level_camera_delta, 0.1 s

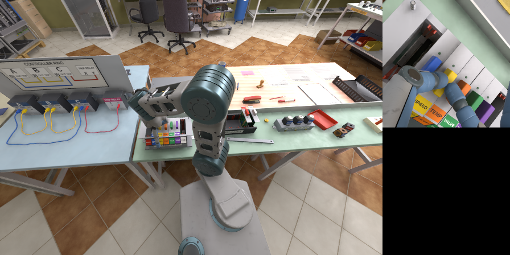R -175 571 446, 0 93 37, 100 -2 5, 1, tips 0 -10 156, 121 0 141, 0 10 156, -120 0 142. Base. Camera 738, 0 80 59, 100 0 0

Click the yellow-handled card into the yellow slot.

R500515501499499500499t500503499i501500500m500493497r500500499 B500500500
